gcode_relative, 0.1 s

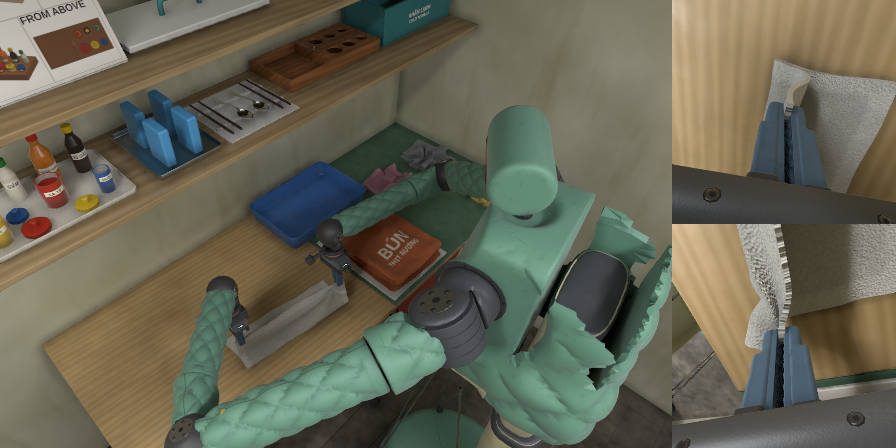R 553 -39 116, -20 6 -98, 95 -25 -21, 3. L 656 327 117, -20 4 -98, 95 -25 -20, 3. Base. Camera -68 810 1440, 42 -57 -71, -80 -60 0

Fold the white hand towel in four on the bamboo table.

T1 G91 G1 X0.9 Y-0.1 Z0.1 A0.1 B0.3 C0.0 S2.2
T2 G91 G1 X0.5 Y0.1 Z-0.1 A0.1 B0.2 C0.0 S0.9
